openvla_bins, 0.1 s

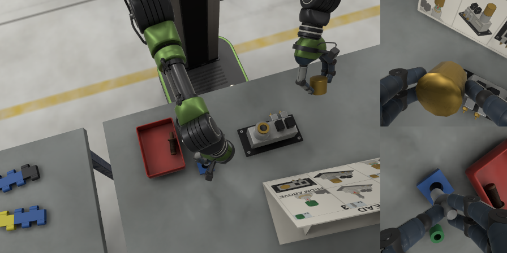R 53 98 961, -17 28 94, -96 -27 -10, 2, tips 0 -8 145, 12 12 148, -12 11 147. L 366 -124 904, 43 71 56, -78 60 -16, 41, tips 0 31 145, 12 -27 145, -12 -28 145. Base. Camera 1044, -6 -33 -94

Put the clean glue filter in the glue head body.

142 118 121 127 126 122 0 128 128 128 128 128 128 128 128 128 128 128 128 128 128 128 54 128 128 128 128 128 128 128 128 128 128 128 128
